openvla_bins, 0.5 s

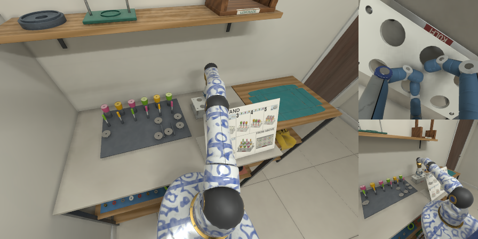R 216 -124 1005, 15 62 77, -95 29 -4, 14, tips 0 0 127, 22 6 131, -21 5 131. Base. Head -14 50. Camera 764, 0 -64 -77

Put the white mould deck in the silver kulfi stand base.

128 130 131 128 128 128 0 128 128 128 128 128 128 128 128 128 128 128 128 128 128
